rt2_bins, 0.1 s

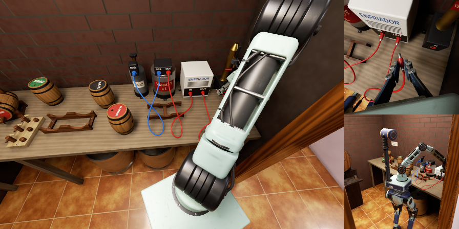R 410 -437 157, 39 9 -92, 19 -98 -1, 16. Base. Head -26 52. Camera -12 102 700, 56 -27 -78, -44 -90 0

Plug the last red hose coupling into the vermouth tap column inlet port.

0 129 112 114 128 128 108 255 128 128 128 128 128
